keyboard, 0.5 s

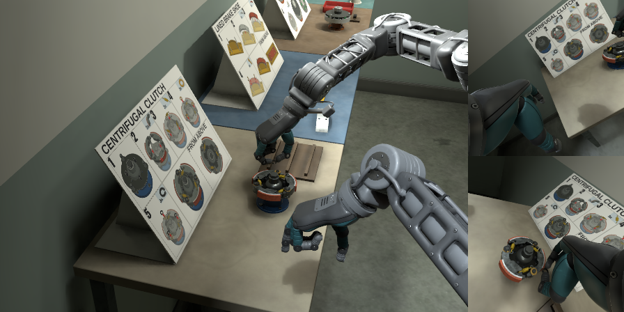R 100 723 1080, 1 100 0, -93 0 -36, 3, tips 18 33 107, 18 58 108, 7 44 66, -10 42 58. L 142 642 685, 0 100 0, 97 0 -24, 56, tips 15 2 124, 15 -95 126, 6 -43 74, -10 -40 66. Base. Camera 802, 0 55 84, 100 -1 0

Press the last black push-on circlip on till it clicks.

R> d6 f2 s2 e4 x3 index 0 1 0 middle 0 0 1 ring 0 0 2
